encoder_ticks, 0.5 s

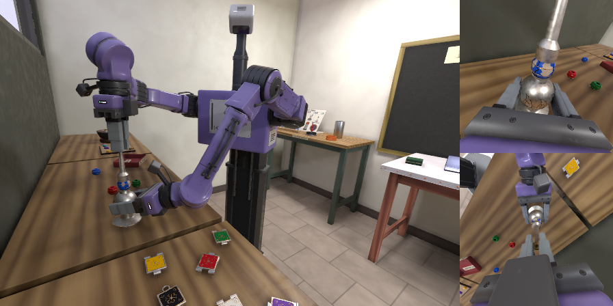R joints 100 16 98 65 47 130 68, 585 -73 213, 0 0 -100, 91 42 0, 15. L joints 114 -7 14 83 123 -62 43, 587 -78 54, 30 -92 -26, -95 -31 0, 59. Torso joints 725. Base. Camera 913 399 343, -86 -43 -26, -46 89 4
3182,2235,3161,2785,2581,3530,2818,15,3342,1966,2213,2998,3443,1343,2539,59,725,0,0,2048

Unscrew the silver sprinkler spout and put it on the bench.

3237,2238,3073,2783,2700,3463,2026,0,3341,1968,2214,2999,3443,1341,2539,49,724,0,0,2048
